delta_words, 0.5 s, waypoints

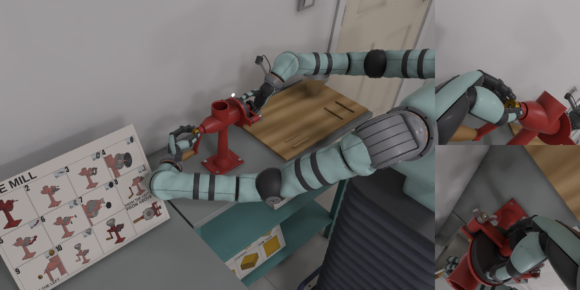R 83 765 1035, -77 1 -63, 1 100 1, 60, tips 13 3 105, 20 76 105, 5 75 106. L -65 767 915, 77 -1 63, 63 10 -77, 15, tips 17 -26 104, 20 -52 105, 4 -54 105. Base. Camera 1779, 0 67 75, 100 0 0

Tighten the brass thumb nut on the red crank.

R left 3 up 1 near 4 tipleft 1 close 20t500519499i500488500m500489499 L right 0 tipaway 0 open 6t500503500i500497500m500497500
